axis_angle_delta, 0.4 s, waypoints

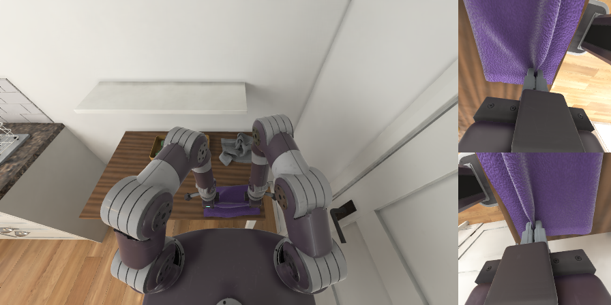R 324 -114 31, 1 0 -100, 100 -1 1, 7. L 319 92 33, 0 1 -100, -100 0 0, 6. Base. Head 0 52. Camera 17 0 843, 61 0 -79, 0 -100 0

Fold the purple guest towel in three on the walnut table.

right position: -0.3 0.0 0.0; rotation: 0.02 0.24 0.97 0.5; gripper: 2.1
left position: -0.3 0.0 0.0; rotation: 0.38 0.92 -0.05 0.2; gripper: 2.1
base: 0.0 0.0 0.0
